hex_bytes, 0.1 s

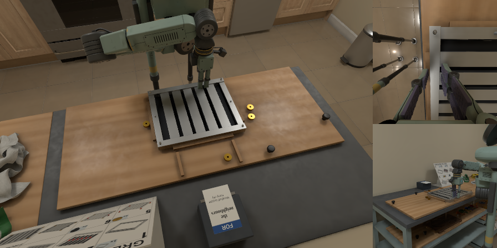R 57 619 618, 1 100 0, 23 0 -97, 29. Base. Camera 1556, -1 84 55, 100 1 0

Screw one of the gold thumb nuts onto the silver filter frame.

8008007EE800800800B28800800800
